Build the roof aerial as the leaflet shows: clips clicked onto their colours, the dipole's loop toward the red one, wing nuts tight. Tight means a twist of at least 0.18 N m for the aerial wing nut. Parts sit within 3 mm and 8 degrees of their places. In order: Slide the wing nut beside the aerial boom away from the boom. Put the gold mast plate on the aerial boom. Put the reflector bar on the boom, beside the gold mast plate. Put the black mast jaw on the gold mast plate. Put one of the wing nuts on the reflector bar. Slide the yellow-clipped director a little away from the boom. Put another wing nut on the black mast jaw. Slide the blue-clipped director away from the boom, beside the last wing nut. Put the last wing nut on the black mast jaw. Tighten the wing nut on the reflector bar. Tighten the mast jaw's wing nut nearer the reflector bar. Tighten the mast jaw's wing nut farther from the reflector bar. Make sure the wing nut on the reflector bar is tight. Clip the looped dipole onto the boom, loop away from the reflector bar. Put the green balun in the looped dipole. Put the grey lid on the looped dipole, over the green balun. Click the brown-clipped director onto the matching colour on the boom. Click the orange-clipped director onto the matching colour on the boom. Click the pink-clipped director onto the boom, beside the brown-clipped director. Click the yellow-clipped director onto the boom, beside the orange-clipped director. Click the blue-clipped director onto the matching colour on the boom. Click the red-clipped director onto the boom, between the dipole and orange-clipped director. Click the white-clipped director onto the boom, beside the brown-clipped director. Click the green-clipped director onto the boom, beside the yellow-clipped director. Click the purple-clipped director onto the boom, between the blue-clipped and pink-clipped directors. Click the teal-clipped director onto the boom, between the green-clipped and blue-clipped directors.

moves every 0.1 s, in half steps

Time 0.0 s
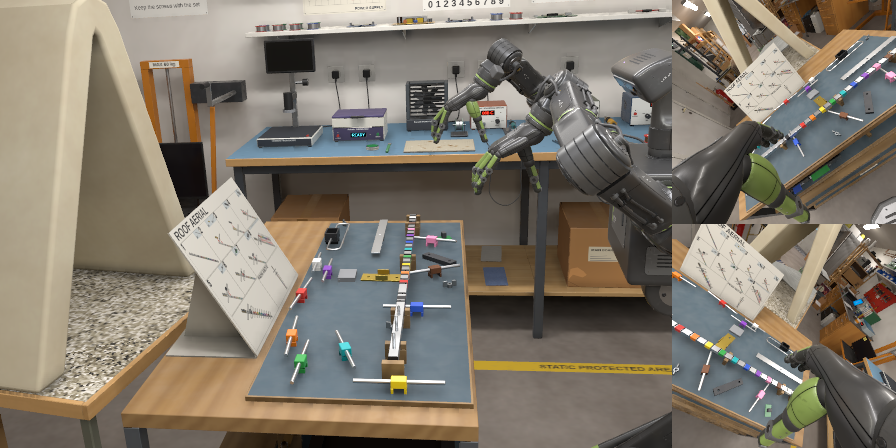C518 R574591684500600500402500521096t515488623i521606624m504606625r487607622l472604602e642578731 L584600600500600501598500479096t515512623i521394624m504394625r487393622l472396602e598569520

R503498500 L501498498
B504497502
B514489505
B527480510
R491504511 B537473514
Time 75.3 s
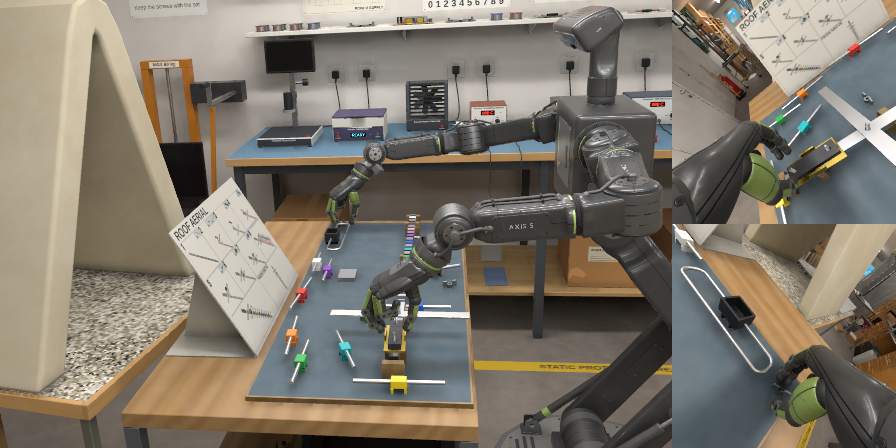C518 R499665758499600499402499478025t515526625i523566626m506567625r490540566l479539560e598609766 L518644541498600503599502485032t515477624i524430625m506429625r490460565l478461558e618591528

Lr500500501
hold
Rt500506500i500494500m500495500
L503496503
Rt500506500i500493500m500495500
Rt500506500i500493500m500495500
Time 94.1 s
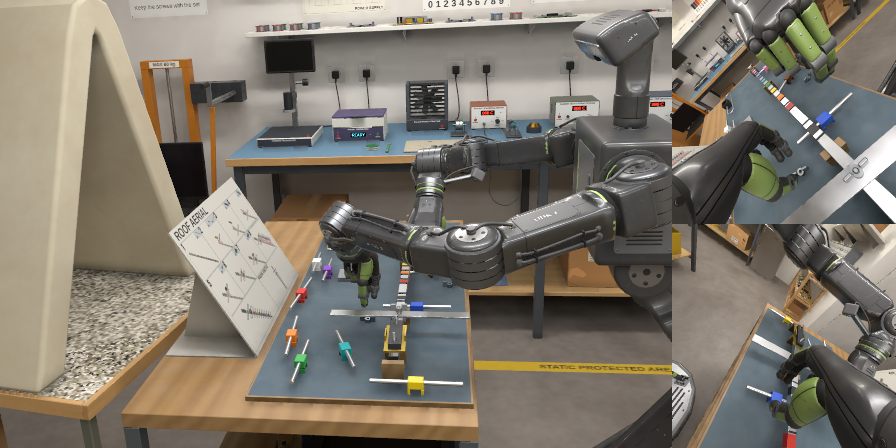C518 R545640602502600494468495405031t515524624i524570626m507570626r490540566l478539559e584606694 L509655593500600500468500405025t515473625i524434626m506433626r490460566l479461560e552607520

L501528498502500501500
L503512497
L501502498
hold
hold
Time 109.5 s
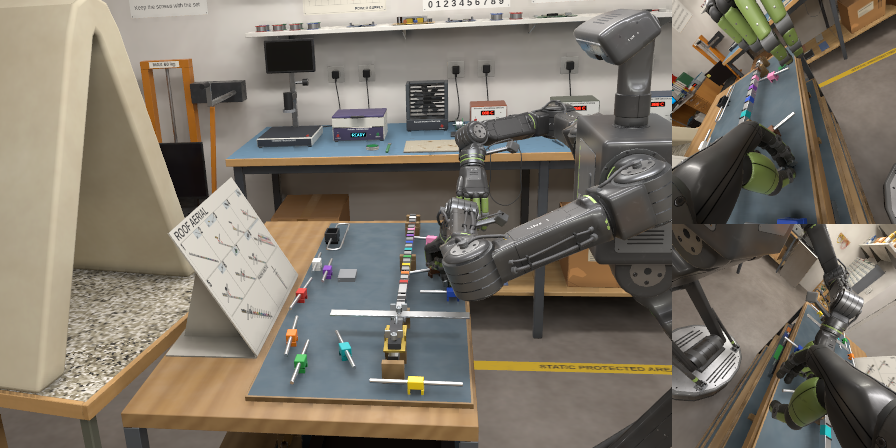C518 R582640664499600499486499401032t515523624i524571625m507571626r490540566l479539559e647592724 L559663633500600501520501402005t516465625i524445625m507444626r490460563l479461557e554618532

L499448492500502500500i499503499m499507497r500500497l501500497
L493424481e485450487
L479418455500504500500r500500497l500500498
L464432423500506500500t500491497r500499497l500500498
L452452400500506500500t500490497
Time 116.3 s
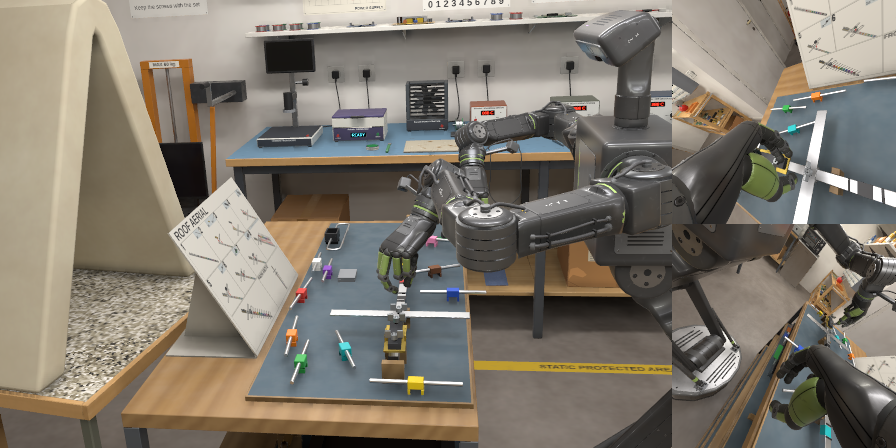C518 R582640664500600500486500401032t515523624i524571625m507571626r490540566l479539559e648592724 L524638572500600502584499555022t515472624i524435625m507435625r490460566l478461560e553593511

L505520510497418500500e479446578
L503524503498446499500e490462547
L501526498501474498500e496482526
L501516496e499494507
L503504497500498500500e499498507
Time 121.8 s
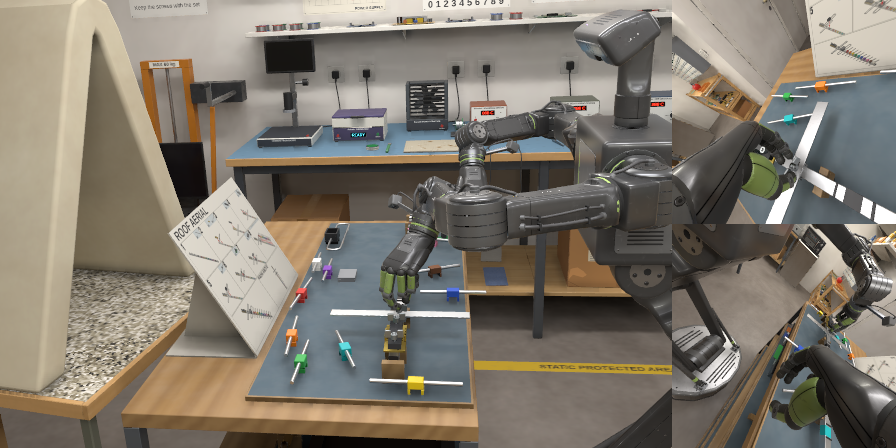C518 R582640664499600500486499401032t515523624i524571625m507571626r490540566l479539559e648592724 L525649575499600502565499576016t515469624i523438625m506438625r490460567l479461560e551588518

L503508497497488500500e497482516
L500506494498574499500e512480450
L499500492498612499500
L500496494500618500500e534478404
L498498496501620498500
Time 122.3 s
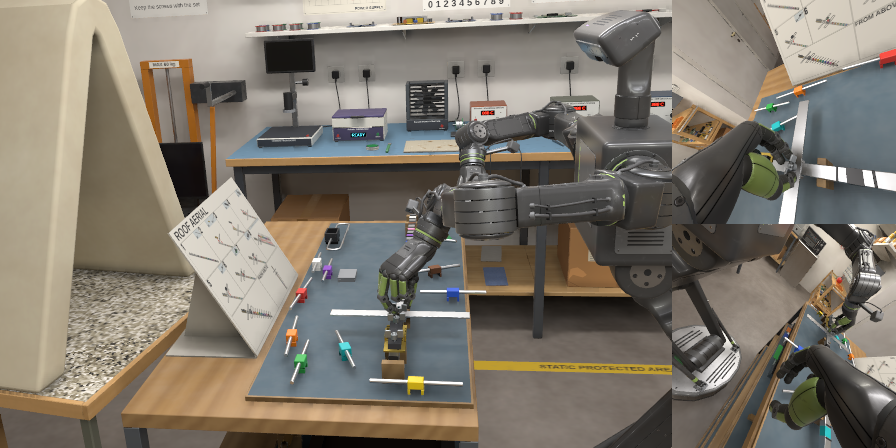C518 R582640664499600500486499401032t515523624i524571625m507571626r490540566l479539559e648592724 L524650574500600501594500533017t515470624i523438625m506438625r490460567l479461560e555583507

L497498497500618500500e550492403
L498498499500608500500t499499500
L498498499500600500500
L498498499503588500500e530488460
L498498499503574500500t499499500
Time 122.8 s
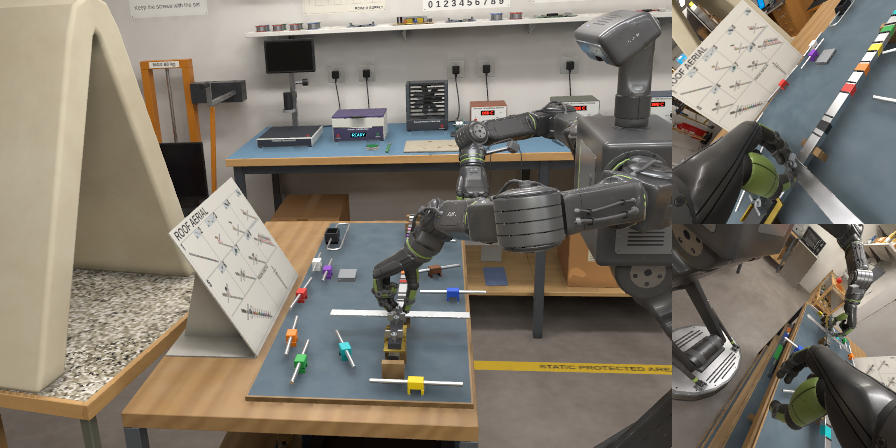C518 R582640664499600500485499401032t515523624i524571625m507571626r490540566l479539559e648592724 L523650574500600499584499446017t516469625i524437625m506438625r490460567l479461560e566581489

L499498502502564501500
L499498502502560501500
L498496499500560500500i500502500
L498498499500560500500e493532505
L500498503503562500500t499499499e492554503
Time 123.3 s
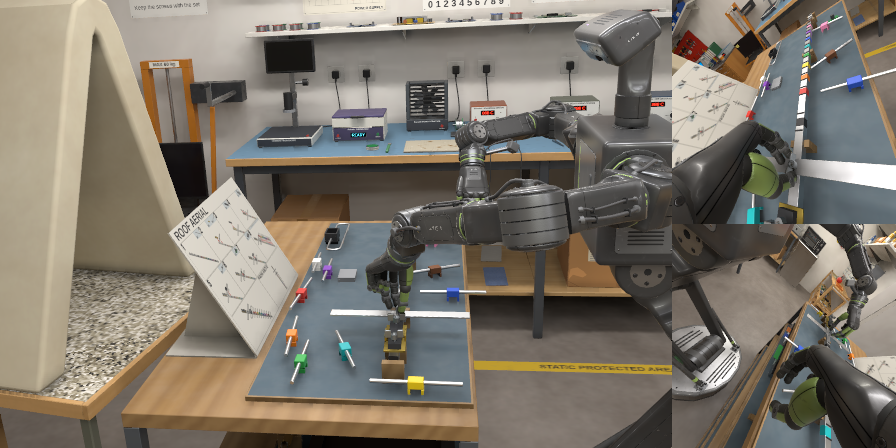C518 R582640664499600500485499401032t515523624i524571625m507571626r490540566l479539559e648592724 L522650574500600499535499406017t516469625i524437626m506438625r490460567l479461560e566582488

L502498501503564500500i500502500e486566509
L502498501500576500500e479574530
L502500501499594502500t498498499
L503498503500608500500i500502499
L503498503500616500500t499499500
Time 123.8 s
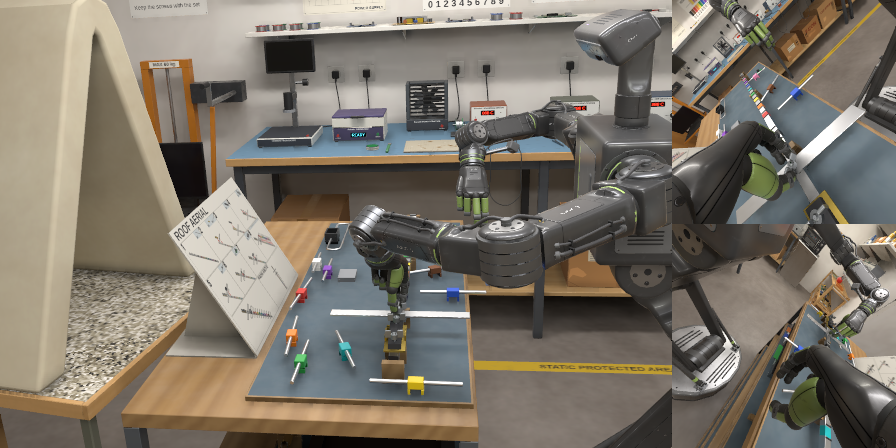C518 R582640664499600500486500401032t515523624i524571625m507571626r490540566l479539559e648592724 L523650575500600500458500409016t514468624i524437626m506438625r490460567l479461560e559597499

L506498502500620500500e454500606
L507498501499618502500i500502499e459486610
L503492500499558502500
L498486496499462502500
L497484492499402502500i500499500
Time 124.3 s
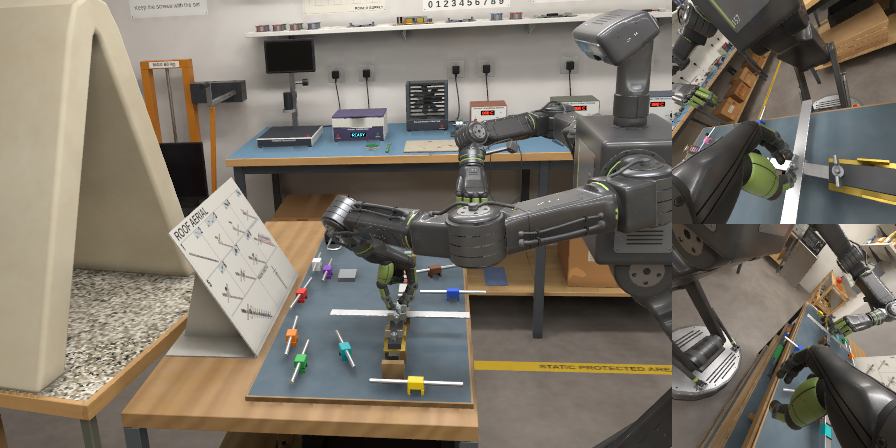C518 R582641665499600499486499401032t515523624i524571625m507571626r490540566l479539559e648592724 L523649576499600501416500446015t514469624i524439625m506438625r490460567l479461560e553597513

L499482489499384502500t500499500
L501484493500402500500t501501500i500499501
L501490498503434500500e526490449
L500496500502454501500e518490468
L498498499500462500500
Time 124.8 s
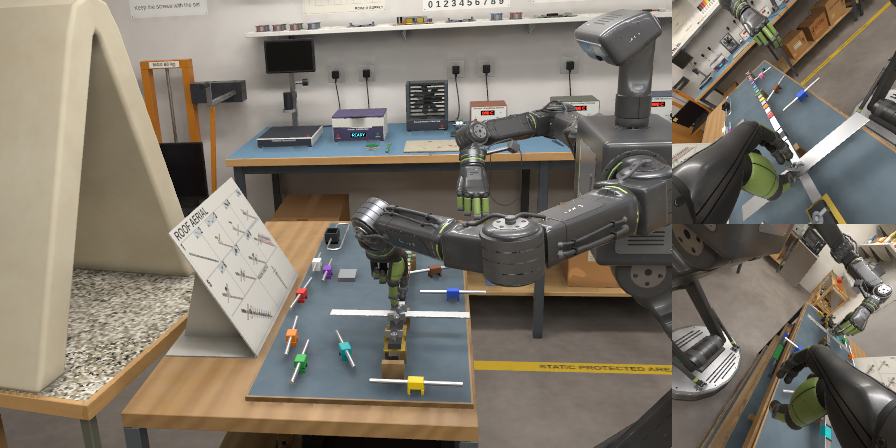C518 R582640664499600500486499401032t515523624i524571625m507571626r490540566l479539559e648592724 L522646575500600500477500403016t515469624i524438626m506438625r490460567l479461560e561595494

L503498497500464500500
L504498495502464501500e514480478
Re500496500 L501496496502460501500e514460478
Re500502500 L501498496500448500500e516448479
L503500497500438500500
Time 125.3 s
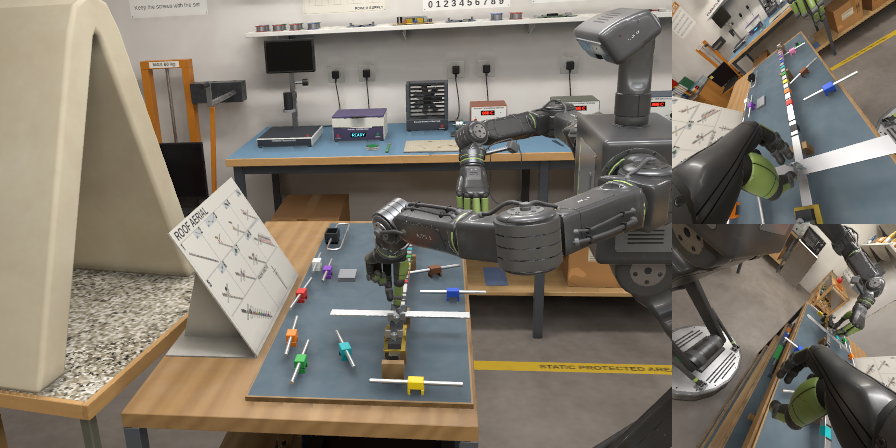C518 R582640664499600500486499401032t515523624i524571625m507571626r490540566l479539559e648591724 L522647574500600500516500401016t515469624i524438626m506438625r490460567l479461560e565588488

L503496497502434501500
L505498497500432500500
L505500497500432500500
L503498497500434500500
L503498497500432500500
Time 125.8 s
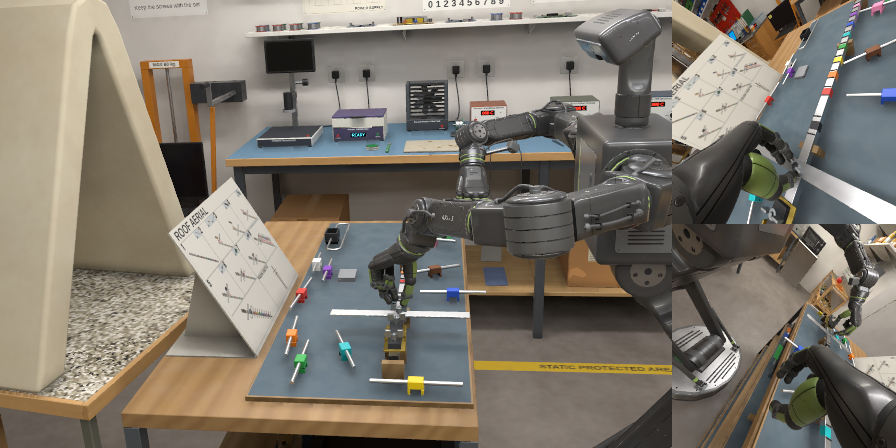C518 R582640664499600500486499401032t515523624i524571625m507571626r490540566l479539559e648592724 L523647574500600500566500425016t515469624i524438626m506438625r490460567l479461560e567583486

L503498500500422500500
L503498500500412500500
L503498497500402500500e459498562
L504498498500392500500
L506500500500384500500
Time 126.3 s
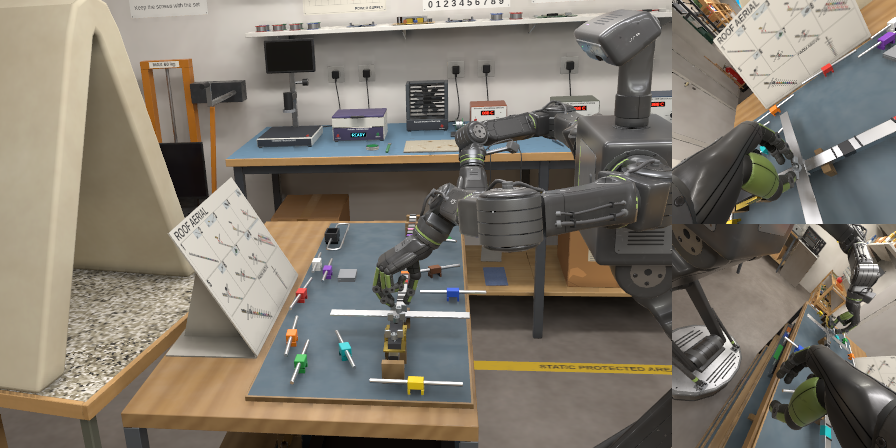C518 R582640664499600500485500401032t515523624i524571625m507571626r490540566l479539559e647592724 L524647574500600501600500507016t515469624i524438626m506438625r490460567l479461560e559584499

L507504501500382500500e454510606
L507512501498382499500e463484611
L506516502497382497500e475454614
L504512501498406499500e487452590
L503504500500454500500e497474543
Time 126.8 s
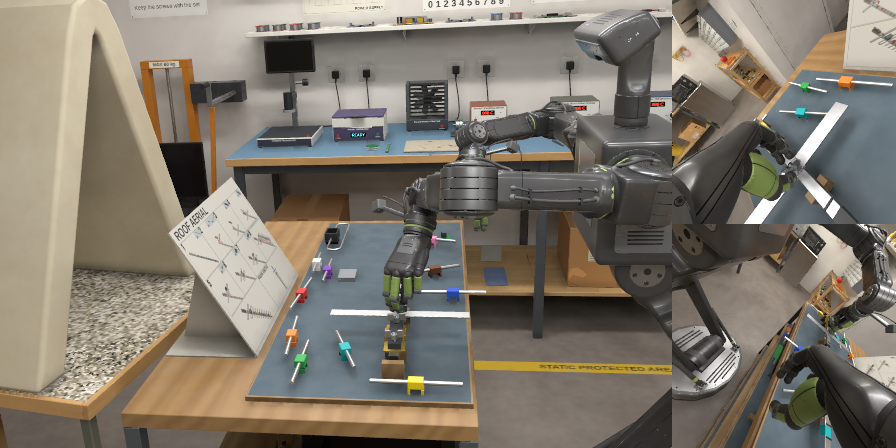C518 R582640664499600499486499401032t515523624i524571625m507571626r490540566l479539559e648592724 L525650575499600501545499589016t515469624i524438626m506438625r490460567l479461560e550578526

L503498497500488500500
hold
hold
hold
L498502499501548498500
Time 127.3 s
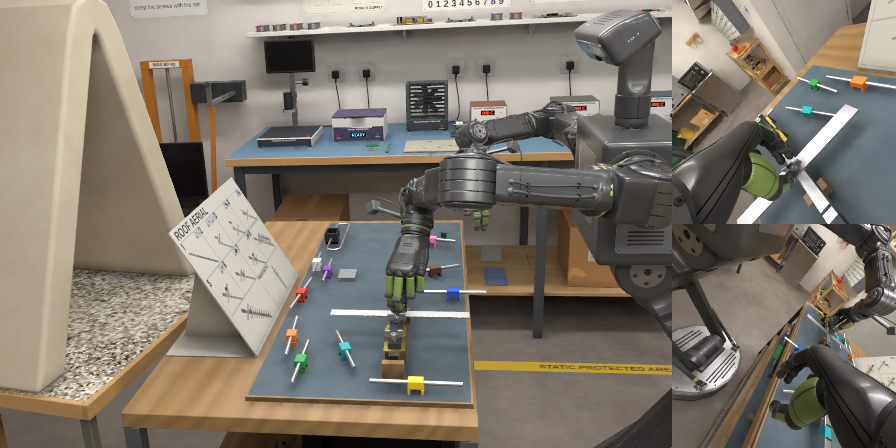C518 R582640664499600500486499401032t515523624i524571625m507571626r490540566l479539559e648592724 L525650575499600501540499591016t515469624i524438626m506438625r490460567l479461560e550577527

L498504499501598498500
L500500494500616500500e522476421
L500498494499618502500
L498498496500620500500e538486405
L498498499500618500500
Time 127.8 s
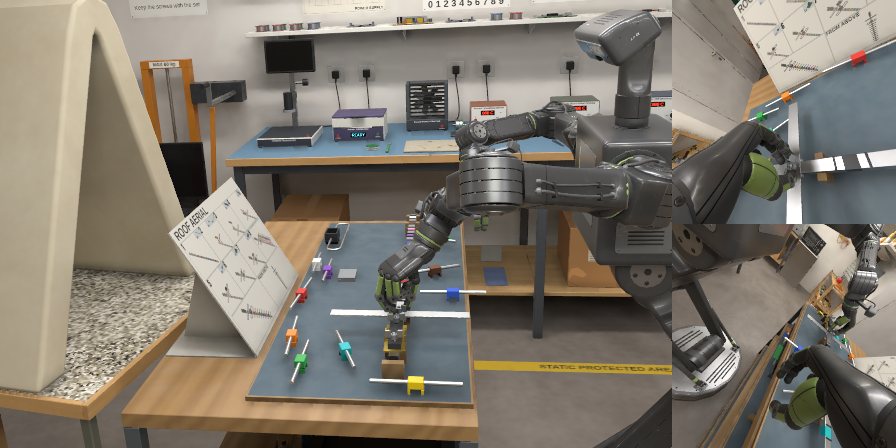C518 R582640664499600500486499401032t515523624i524571625m507571626r490540566l479539559e648592724 L524651574500600500597500525017t515469624i524437626m506438625r490460567l479461560e557573506

L500498500502608501500e543498418
L500498500502598501500t499499500i500500499
L498498499503584500500
L500498500503566500500i500501499e518474486
L500496500502552501500
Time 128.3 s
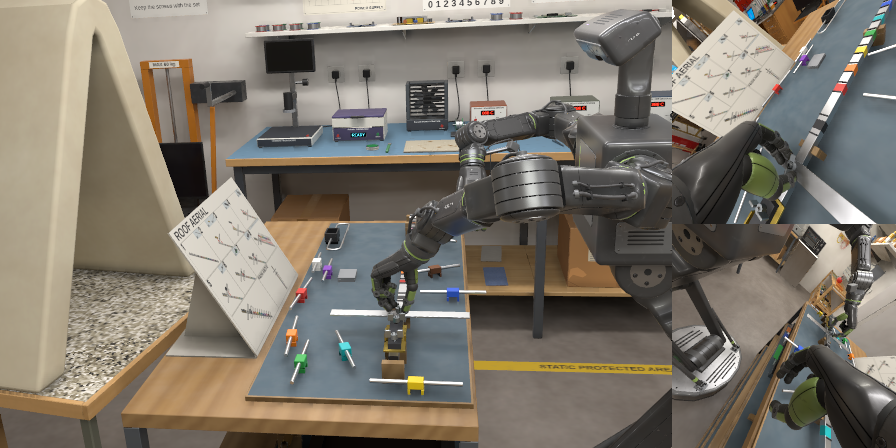C518 R582640664499600500485500401032t515523624i524571625m507571626r490540566l479539559e648592724 L523651574500600500576500435017t515469624i524437625m506438625r490460567l479461560e565570493

L500496500500546500500
L498498499500546500500t499499500e500498500
L500498500502548501500i500502500e498534487
L500498500502550501500t499498500e500564473
L500498500500552500500e496576480
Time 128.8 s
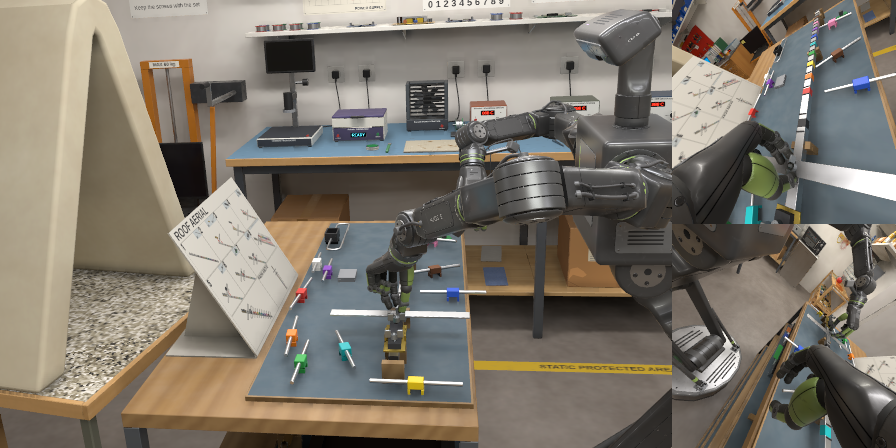C518 R582640664499600499486499401032t515523624i524571625m507571626r490540566l479539559e648592724 L523650575499600500540500408017t515470625i524438625m506438625r490460567l479461560e565574491

L500498500500554500500t499497500e492574493
L500498500502558501500e489574504
Re501498498 L502498501500576500500e480582523
L502498501499596502500t499497499
L503502503500610500500i499501500
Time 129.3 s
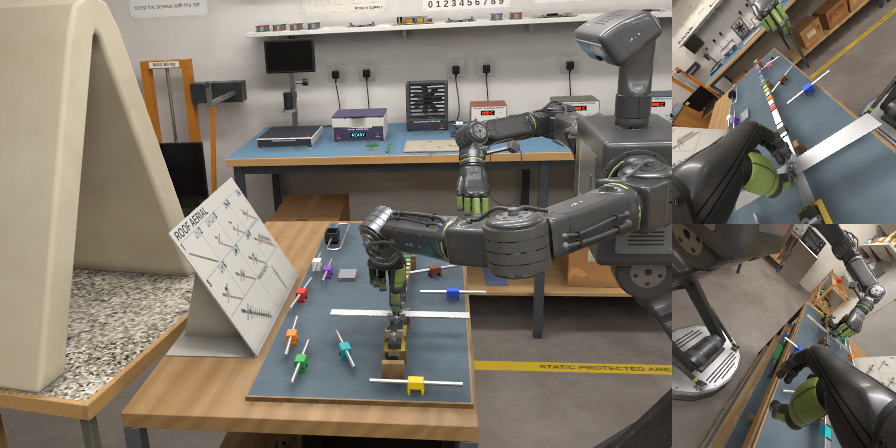C518 R582640664499600500485500401032t515523624i524571625m507571626r490540566l479539559e648592724 L522650575499600500476500403016t515469625i524438625m506438625r490460567l479461560e561593495

L505500504500616500500
L505498504499620502500t498499499
L506498502499618502500i500501500
L504494501497548500500e485492548
L501486498497452500500
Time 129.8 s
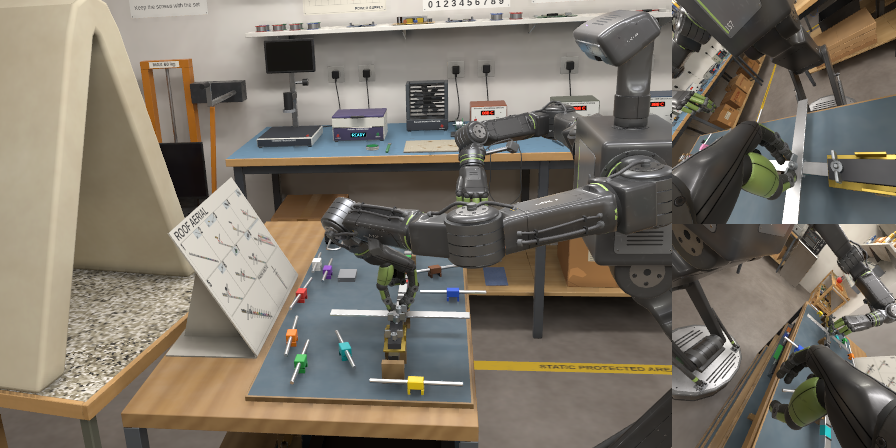C518 R582641664499600499485499401032t515523624i524571625m507571626r490540566l479539559e648592724 L523650577499600502409500458015t515468624i523438625m506438625r490460567l479461560e552596516

L498482493497398500500i500499500
L498480490500384500500t499500500e540488402
L501486493500388500500t501501500e545480409
L501492496500394500500e543476424
L501498498502404501500e537474440
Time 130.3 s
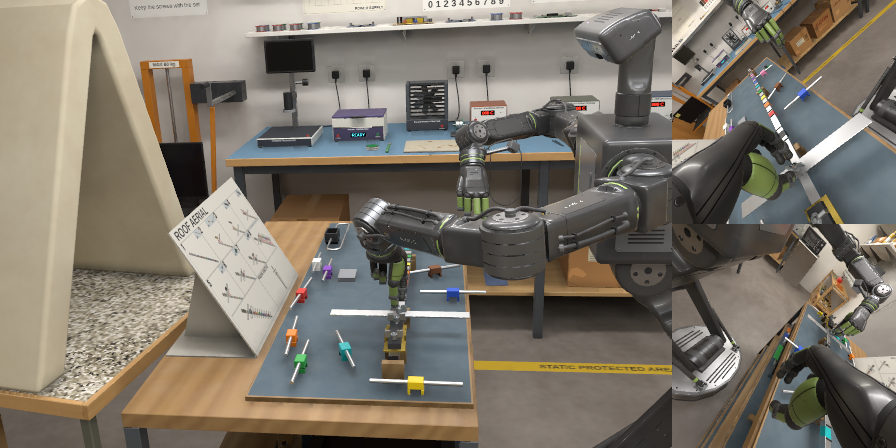C518 R582640664500600500486500401032t515523624i524571625m507571626r490540566l479539559e648592724 L522647575500600500485500401015t514468624i523438625m506438625r490460567l479461560e562592493

L501496498502416501500
L503496497502426501500t500501501
L504498495502430501500
L505500497500432500500
L504500498500432500500e500498500
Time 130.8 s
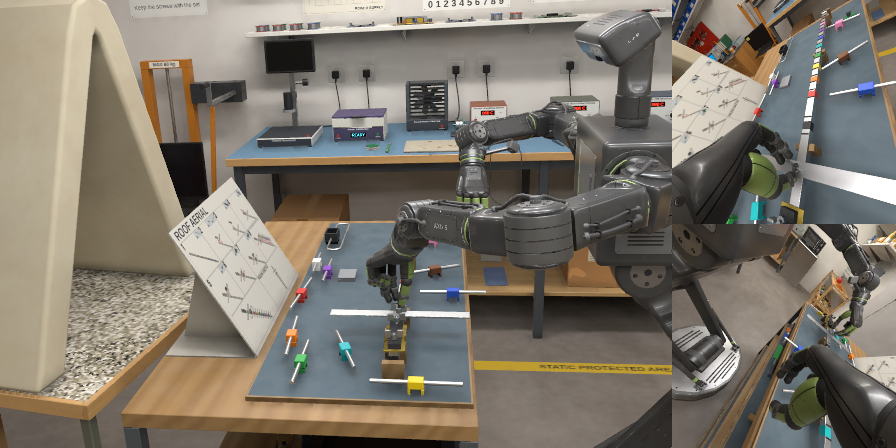C518 R582640664499600500486499401032t515523624i524571625m507571626r490540566l479539559e648592724 L523647574499600500554500416017t514469625i523438625m506438625r490460567l479461560e568586485

L503498500500430500500
L503498497500424500500
L503498497500416500500
L503498497500410500500
L504498498500398500500e454500574
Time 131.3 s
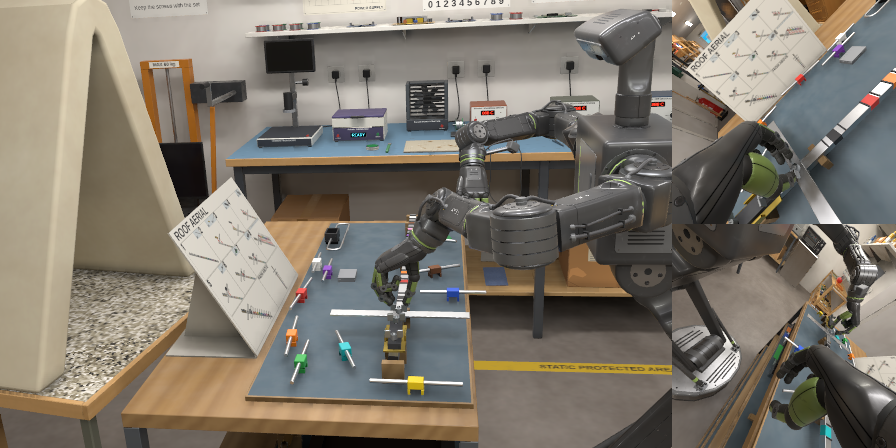C518 R582640664499600500486499401032t515523624i524571625m507571626r490540566l479539559e648592724 L523647574500600501597500474017t514469625i523437626m506438625r490460567l479461560e563588492

L506500500500386500500
L506502500499382502500i501501500
Re500498500 L506506502498382499500e457496609
L506514502500382497500e467464610
L504514501498390499500e478480595
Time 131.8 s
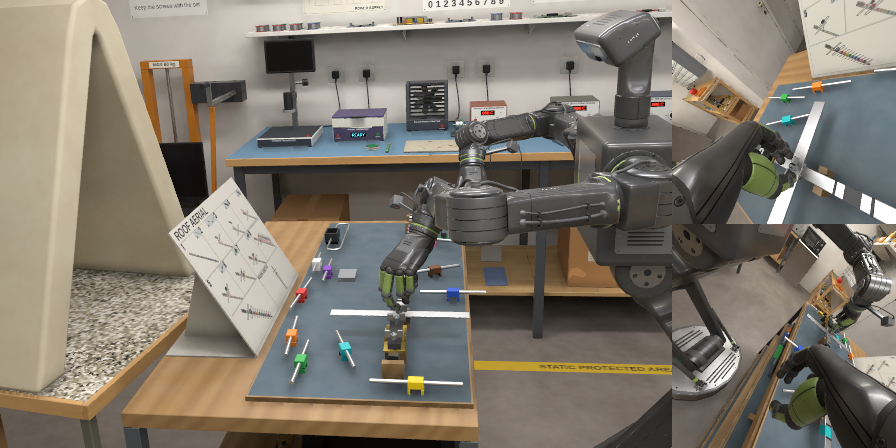C518 R582640664499600500486499401032t515523624i524571625m507571626r490540566l479539559e648592724 L524649575500600502568499573016t514469625i524438626m506438625r490460567l479461560e551586518

L504510498497470500500e494492532
L501506496498562499500e509484463
L498500490501608498500
L499500492500618500500e531482404
L500498497500620500500
